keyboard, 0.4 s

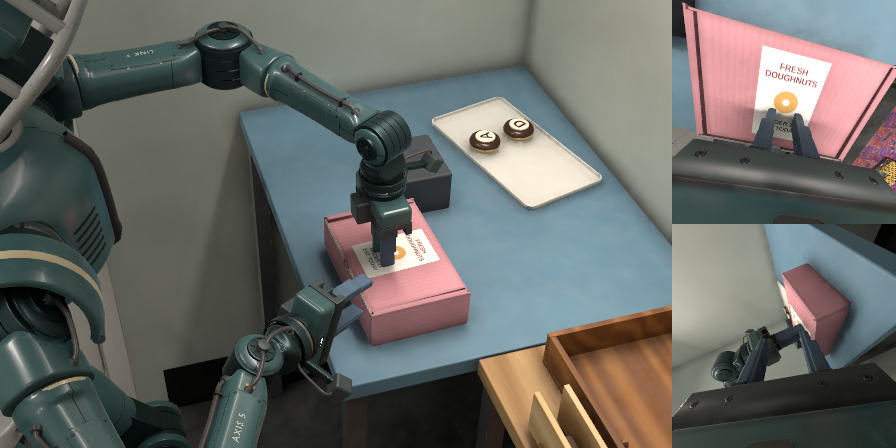R 17 930 943, 61 21 76, -24 97 -8, 44. L 59 982 1095, 2 100 1, 31 0 -95, 23. Base. Camera 1877, -1 65 76, 100 1 0

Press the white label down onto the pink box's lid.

L> a22 r4 s7
